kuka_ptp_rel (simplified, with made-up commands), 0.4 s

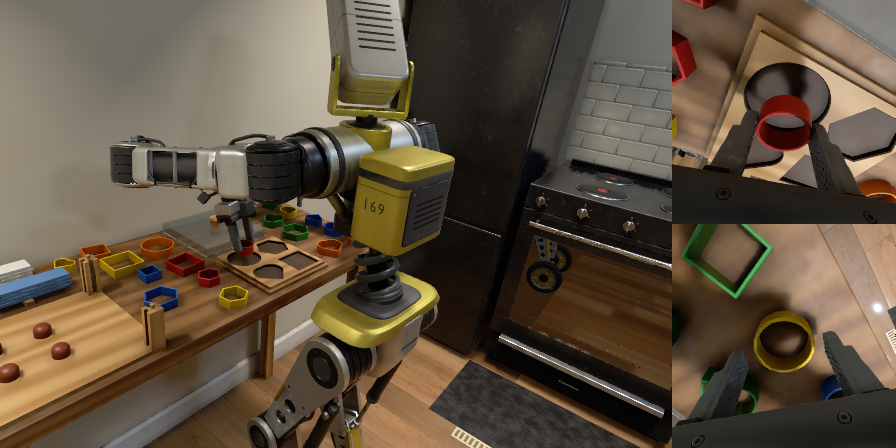R joints 65 38 -68 65 -110 87 -137, 545 -289 42, 0 0 -100, -31 -95 0, 70. L joints 81 23 -100 97 96 -78 91, 364 35 62, -26 -9 -96, 32 -95 0, 47. Torso joints 418. Base. Camera -483 687 588, 59 -71 -39, -74 -67 10

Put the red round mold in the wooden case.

R: PTP_REL {A1 -1.22, A2 -0.74, A3 -0.54, A4 -1.73, A5 -0.46, A6 -2.04, A7 -0.73}
L: PTP_REL {A1 -2.49, A2 -0.63, A3 -1.12, A4 -1.86, A5 -2.11, A6 1.77, A7 -1.03}
L: GRIP(43.0)
